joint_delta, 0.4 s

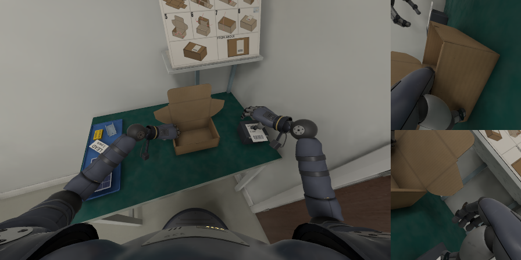R joints 6 30 6 114 61 -60 -38, 545 -256 894, 46 16 -87, 63 63 45, 50, tips 15 14 125, 21 79 126, 4 79 125, -12 80 122, -28 82 109. L joints 21 35 -34 103 60 -50 -68, 542 121 783, 55 -6 -83, -3 100 -9, 5, tips 15 -36 124, 21 -56 125, 4 -55 124, -12 -53 122, -27 -54 109. Torso joints 663. Base. Head 0 52. Camera 127 0 1367, 61 0 -79, 0 -100 0

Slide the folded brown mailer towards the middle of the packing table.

R499500500501500500500499t500500500i500500500r500500500 L499500501501500501500522t498517503i501470501m500481503r499493501l498496501 B500500500 E500499
